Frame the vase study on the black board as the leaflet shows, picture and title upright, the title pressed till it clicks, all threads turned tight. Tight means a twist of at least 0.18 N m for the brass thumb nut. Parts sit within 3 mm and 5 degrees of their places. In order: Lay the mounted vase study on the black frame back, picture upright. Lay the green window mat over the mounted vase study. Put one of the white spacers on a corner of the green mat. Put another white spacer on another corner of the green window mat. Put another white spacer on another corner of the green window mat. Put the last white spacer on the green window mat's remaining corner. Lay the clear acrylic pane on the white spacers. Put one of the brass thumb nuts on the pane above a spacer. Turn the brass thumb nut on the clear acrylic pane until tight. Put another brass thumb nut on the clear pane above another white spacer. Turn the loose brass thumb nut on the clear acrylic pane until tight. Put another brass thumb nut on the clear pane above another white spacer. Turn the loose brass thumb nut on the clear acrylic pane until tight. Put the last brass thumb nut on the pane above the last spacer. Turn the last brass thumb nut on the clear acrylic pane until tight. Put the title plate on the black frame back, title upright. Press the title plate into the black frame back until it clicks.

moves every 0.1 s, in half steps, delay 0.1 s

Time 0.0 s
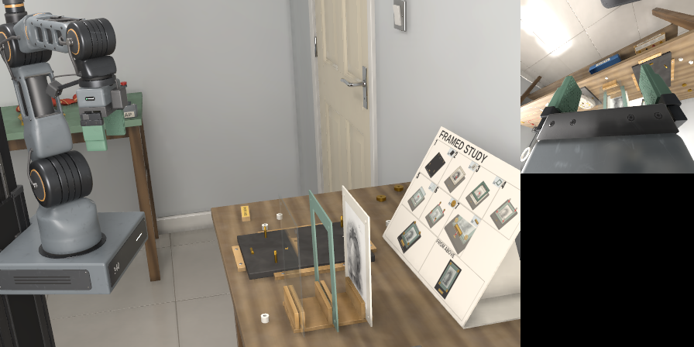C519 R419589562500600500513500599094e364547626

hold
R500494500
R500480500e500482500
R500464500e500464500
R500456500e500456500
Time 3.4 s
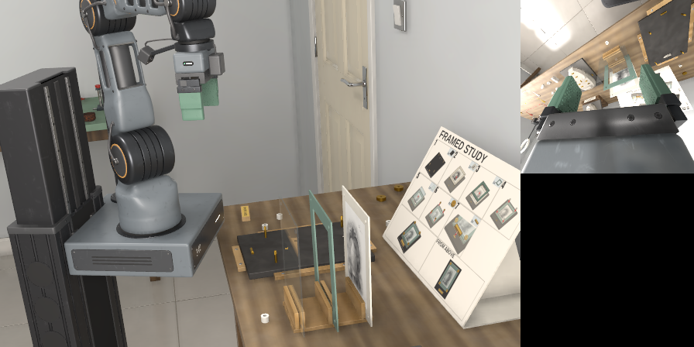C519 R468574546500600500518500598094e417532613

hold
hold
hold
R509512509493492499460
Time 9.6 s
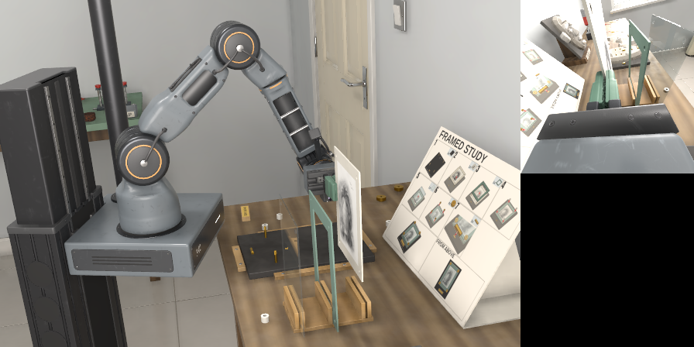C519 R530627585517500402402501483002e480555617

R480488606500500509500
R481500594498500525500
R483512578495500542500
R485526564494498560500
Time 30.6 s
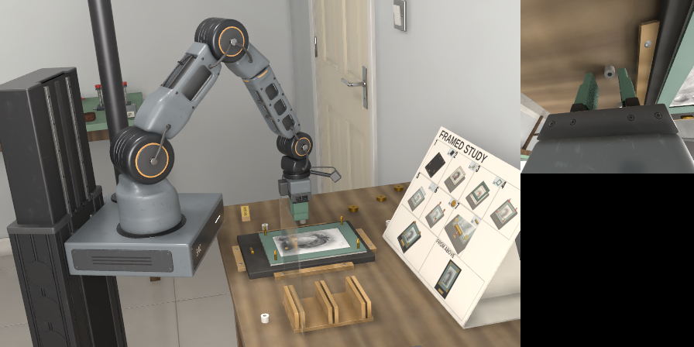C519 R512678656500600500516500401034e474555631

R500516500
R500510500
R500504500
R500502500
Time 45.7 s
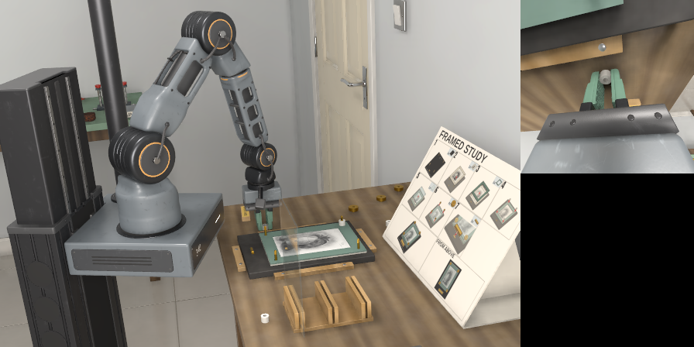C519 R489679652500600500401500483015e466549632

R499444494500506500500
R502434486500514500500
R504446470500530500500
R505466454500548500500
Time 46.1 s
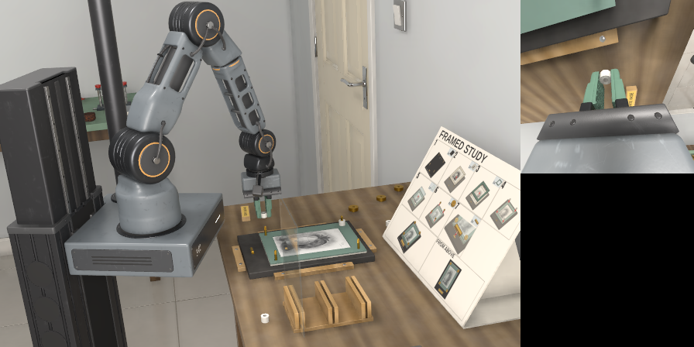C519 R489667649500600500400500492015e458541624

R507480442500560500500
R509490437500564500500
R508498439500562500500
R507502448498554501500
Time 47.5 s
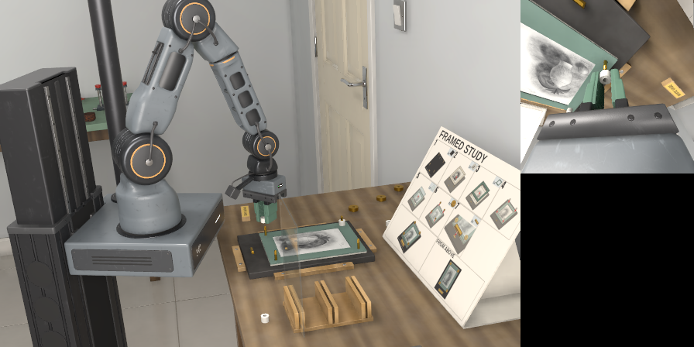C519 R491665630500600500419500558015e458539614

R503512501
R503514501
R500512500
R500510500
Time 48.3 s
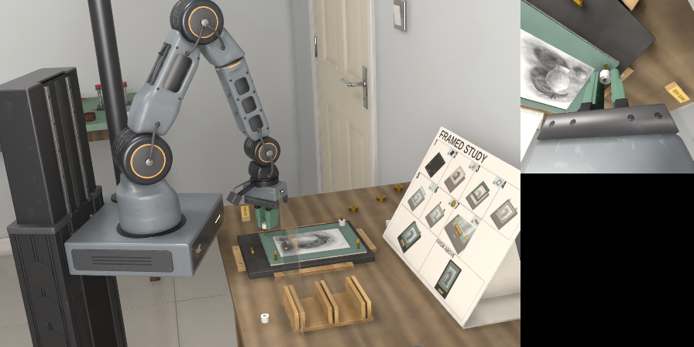C519 R492669630500600500419500558015e462541616

R501506502
R503510501
R503510501
R500506500
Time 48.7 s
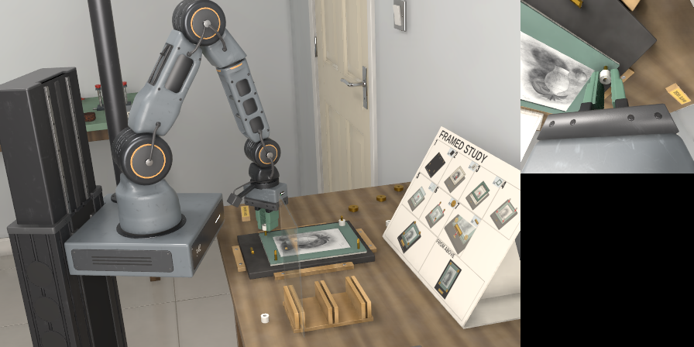C519 R492671630499600500419500558015e464542617

R499504498
R498504496
R499508498
R500512500
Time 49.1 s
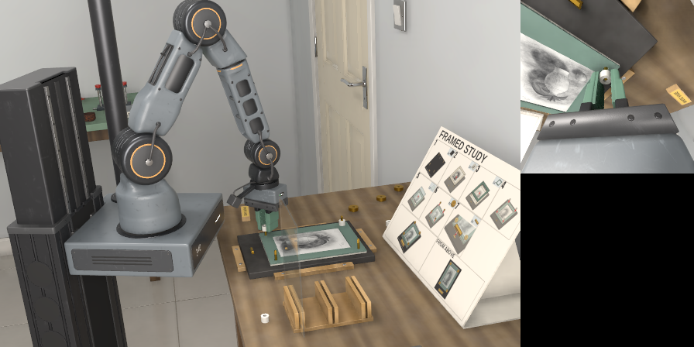C519 R492672630500600500419500558015e465542617

R501514502
R501516502
R500510500
hold
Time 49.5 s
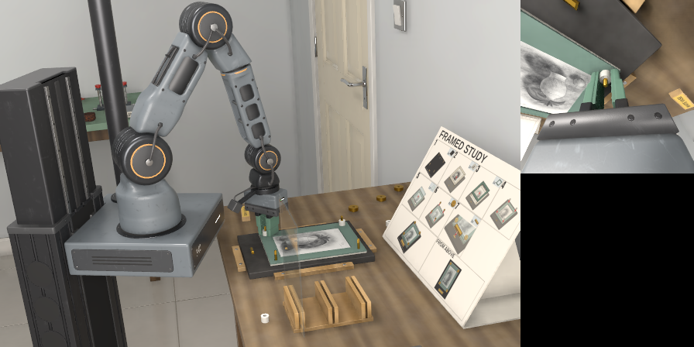C519 R492674630500600500419500558015e467544618

R500502500
hold
R500502500500500500511
hold
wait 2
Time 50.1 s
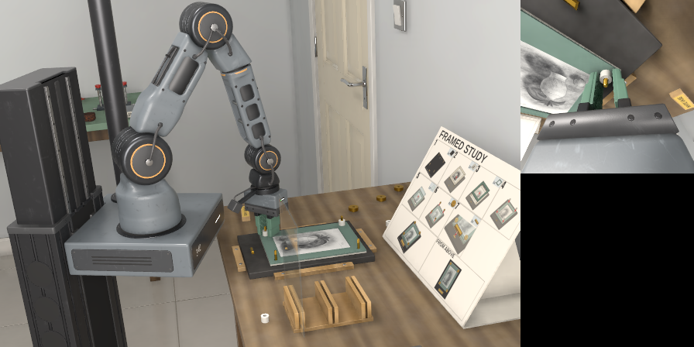C519 R492674630500600500419500558026e467544618

hold
hold
R500482500500500500508
R500458500
R500426500
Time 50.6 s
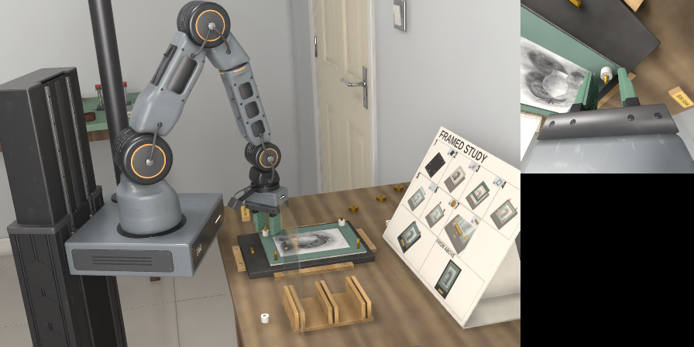C519 R492670630500600500419500558034e463541616

R500400500
R497384499
R497378499
R500374500
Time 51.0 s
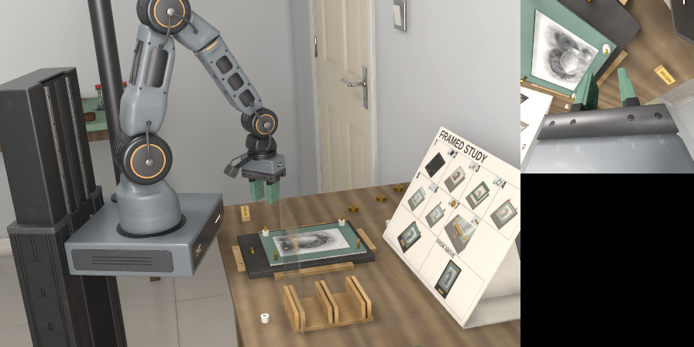C519 R492645630500600500419500558034e440532606

R502374499
R500382491500502500500
R499398474500506500500
R497430444500514500500
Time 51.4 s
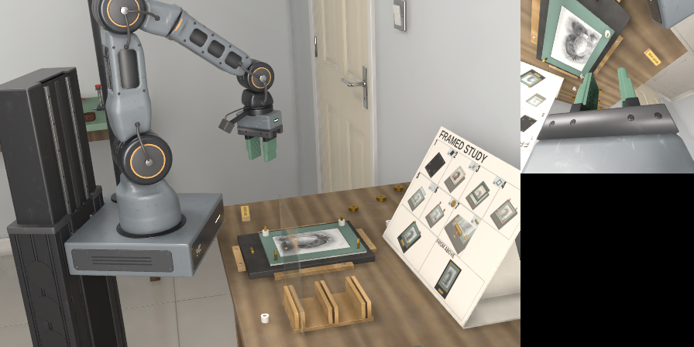C519 R492620627501600500420500560034e422531598

R497462416501522497500
R495486392503526497500
R493498378503530497500
R493502372500532496500
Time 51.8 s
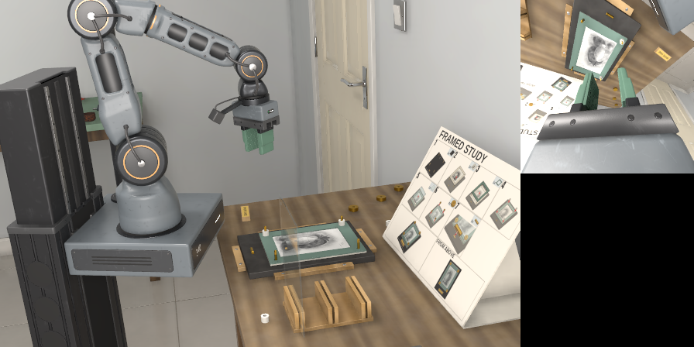C519 R491615605503600503433500574034e411532599

R493504372500532496500
R493504372502532495500
R492504370500532496500
R493504372500530496500
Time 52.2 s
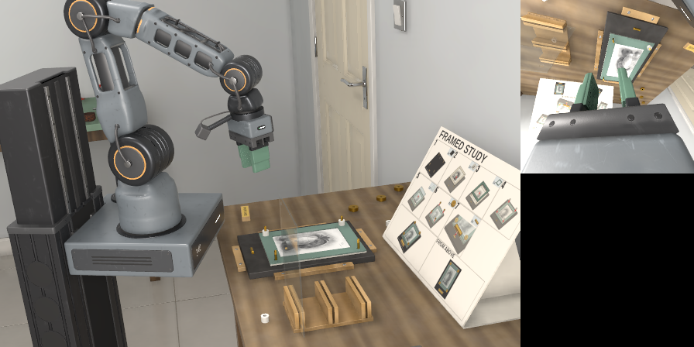C519 R489615574508600503455501589034e413532606

R493504372500530496500
R494504371501532497500
R492508376501530497500
R493526391500526496500
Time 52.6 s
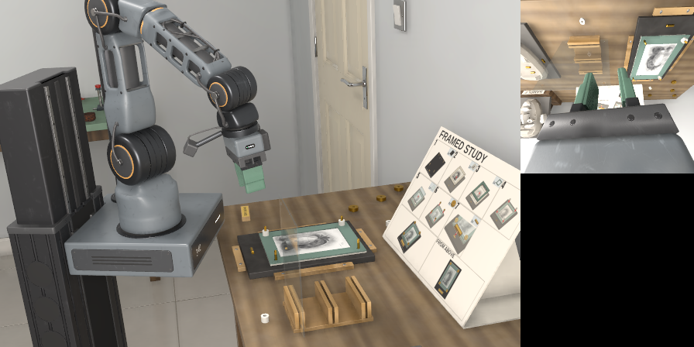C519 R488616550511599504473500596034e426530600

R494548415500520496500
R497580449499514498500
R500608476
R499622492
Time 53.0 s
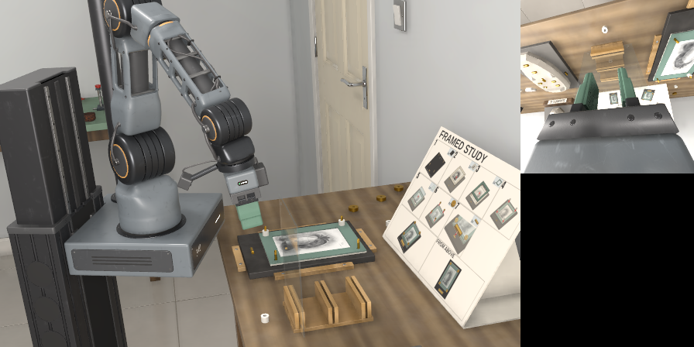C519 R487636537514599503483499599034e437532588

R499626498
R500622500
R500612500
R498586501
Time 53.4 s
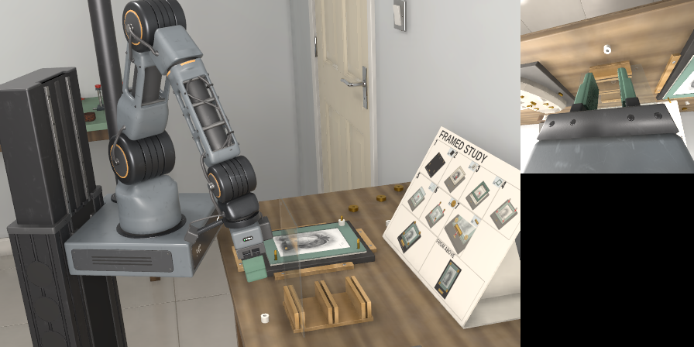C519 R487659537514599503483500599034e450539572

R498556501
R498526501
R500508500
hold
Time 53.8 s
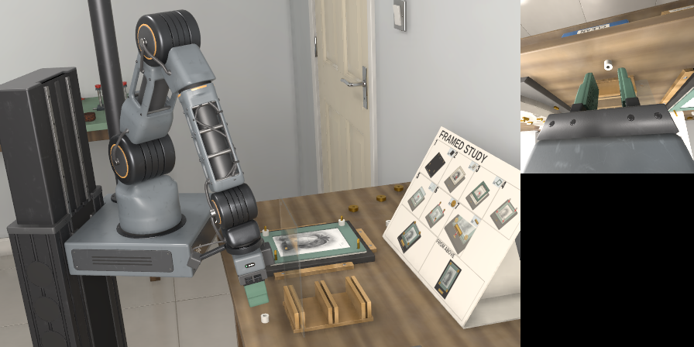C519 R487667537514599502483500599034e453543567

hold
hold
R500510500
R500524500
R500538500
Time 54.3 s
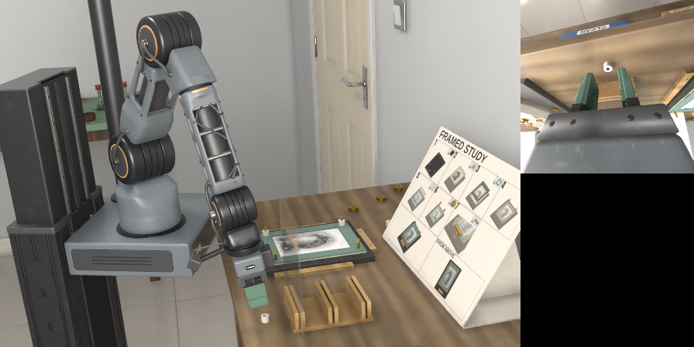C519 R487669537514599502483500599034e455544566

R500546500
R500542500
R500534500
R500522500
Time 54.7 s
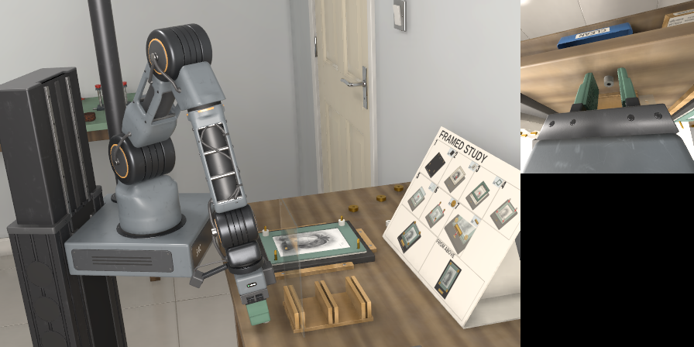C519 R487678537514599503483500599034e460550560

R500512500
hold
hold
hold
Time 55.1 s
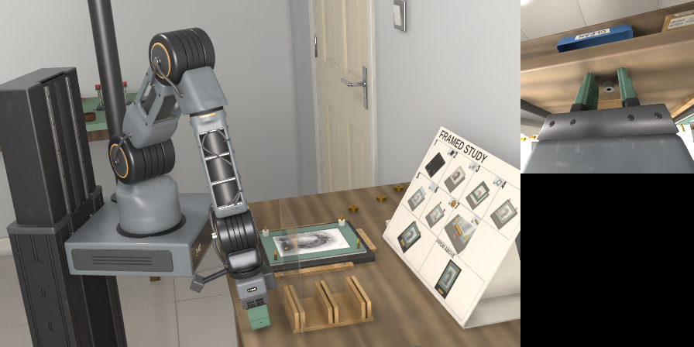C519 R487679537514599503483500599034e460551559

R500506500500500500500
hold
hold
hold
R500504500500500500466
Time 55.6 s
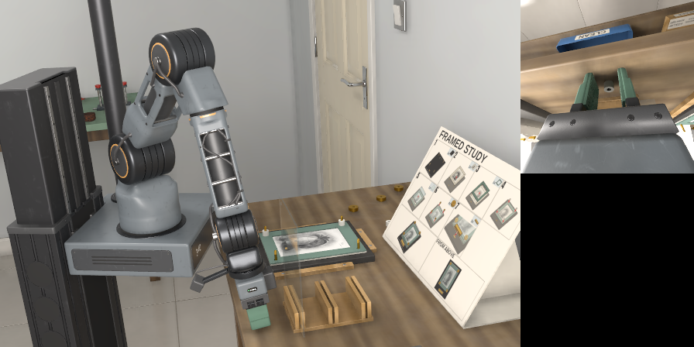C519 R487679537514599503483500599034e460551559

R500502500
R500500500
hold
hold
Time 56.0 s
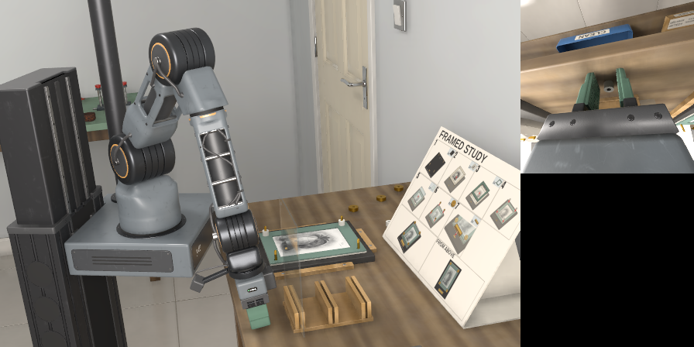C519 R487679537514599503484500599021e460551560

hold
hold
hold
R500482500
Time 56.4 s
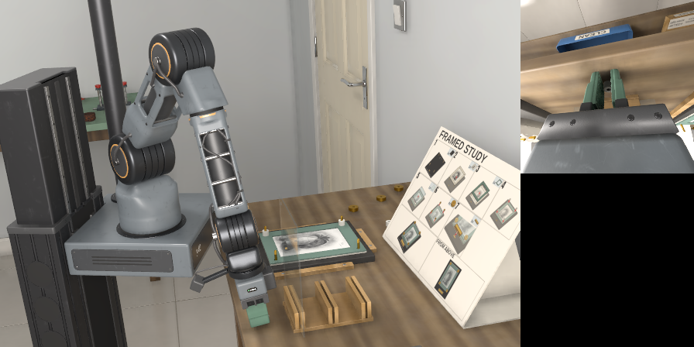C519 R487679537514599503484499599015e460551559

R500458500
R501428502
R501402502
R500384500
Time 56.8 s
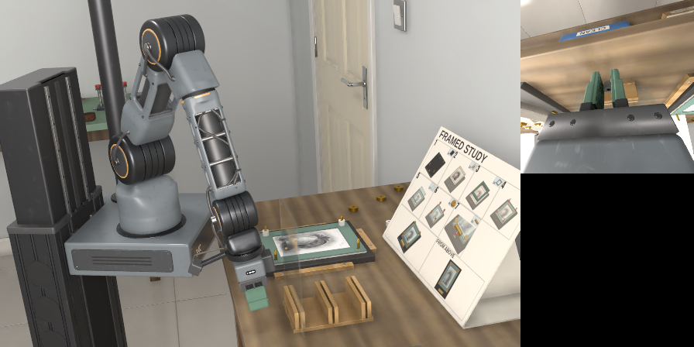C519 R487664537514599502484500599015e452542569

R500378500
R500378500
R500378500
R501380502
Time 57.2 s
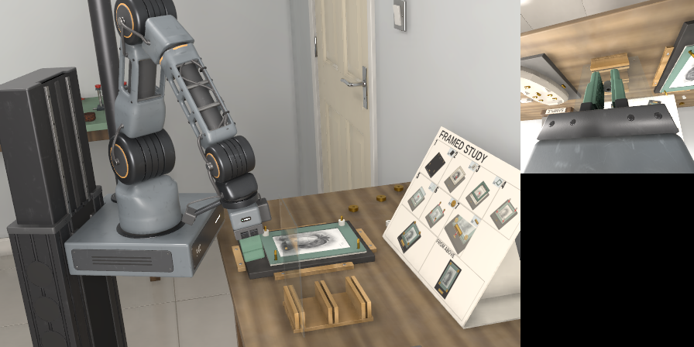C519 R487637537513599502484500599015e438533586

R502384505500496500500
R505404515501480502500
R508430532499464503500
R512460547497444503500
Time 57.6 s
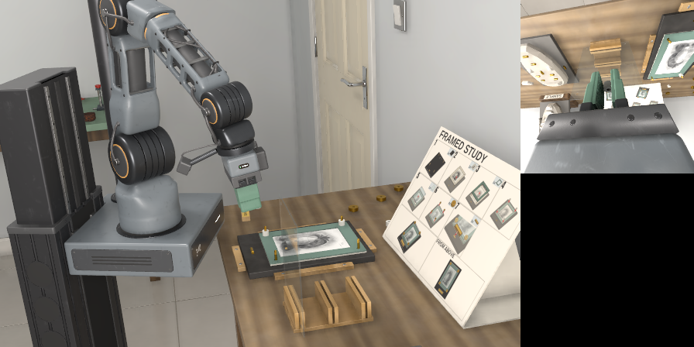C519 R487616541512599503470501595015e430531597

R515482561495430504500
R515494568496422506500
R514498570498420505500
R516498570502422504500
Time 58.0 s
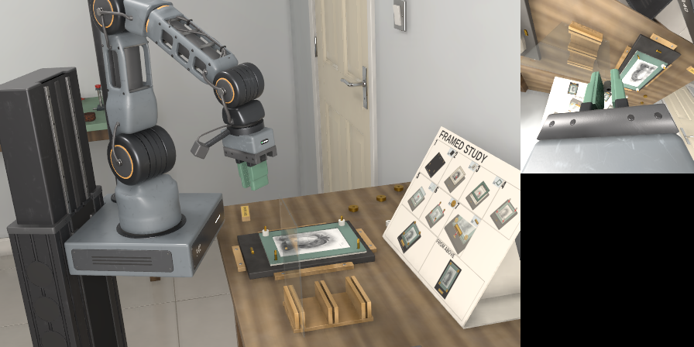C519 R491613555505600505423501564015e426530601

R516496570502422504500
R516496570501420502500
R513496569503420501500
R513496569505422502500
